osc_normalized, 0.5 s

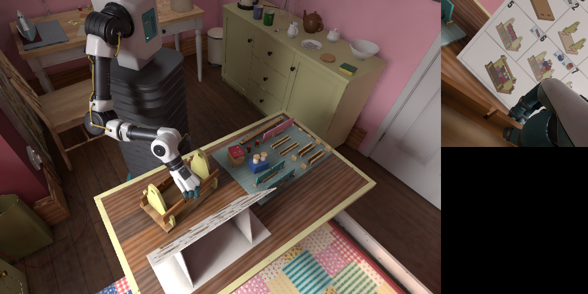R 442 -407 95, 3 0 -100, 94 -33 3, 3, tips 15 37 125, 20 55 126, 4 55 126, -10 40 66, -22 39 59. Base. Camera 733 -888 966, -24 63 -74, 92 39 3

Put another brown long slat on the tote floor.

[0.003, -0.003, -0.071, 0.000, 0.000, 0.000, 1.00, 0.000, 0.000, 0.000, 0.000, 0.000, 0.000, 0.000, 0.000, 0.000, 0.000, 0.000, 0.000, 0.000, 0.000, 0.000, 0.000, 0.000, 0.000]
